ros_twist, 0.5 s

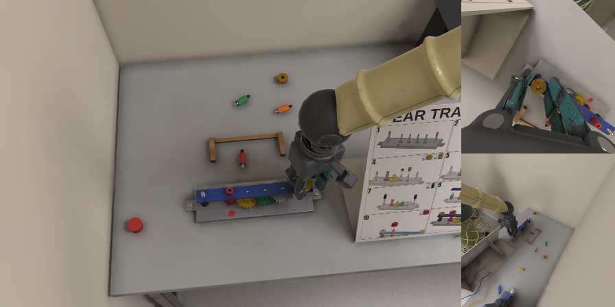R 654 -7 80, -1 -1 -100, -6 100 -1, 35. Camera 392 237 829, 44 -14 -89, -34 -94 -2

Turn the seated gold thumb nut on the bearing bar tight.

twist: {linear: {x: 0.001, y: 0.000, z: 0.001}, angular: {x: 0.01, y: 0.00, z: 0.64}}
gripper: {position: 0.016}
